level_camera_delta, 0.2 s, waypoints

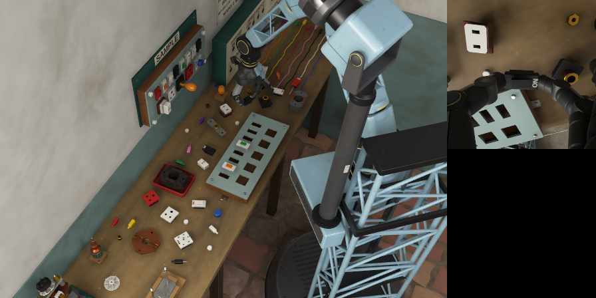R 106 1462 1475, 0 100 0, 79 0 61, 41, tips 0 -33 175, 30 99 175, 0 31 178, -30 99 174. Camera 2347, 1 77 64, 100 -1 0

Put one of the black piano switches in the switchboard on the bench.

R510501472500536500486t500524492i500497501m500464486r500496502
